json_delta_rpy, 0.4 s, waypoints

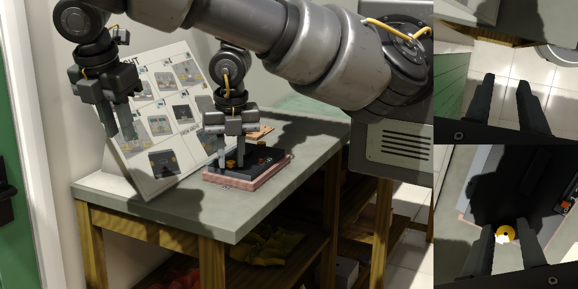R 427 70 50, 7 -7 -100, -74 -67 0, 27. L 473 330 186, 2 -26 -97, -100 -5 0, 27. Base. Camera -169 944 486, 55 -76 -35, -82 -58 -3

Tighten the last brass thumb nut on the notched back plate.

{"right": {"position": {"x": -0.2, "y": 1.0, "z": -0.5}, "rotation": {"roll": 3.8, "pitch": 3.8, "yaw": 4.1}}, "left": {"position": {"x": 0.3, "y": -0.5, "z": 0.0}, "rotation": {"roll": 0.1, "pitch": 0.0, "yaw": 0.0}}, "base": {"forward": -0.1, "left": 0.0, "turn_left": 0.0}}
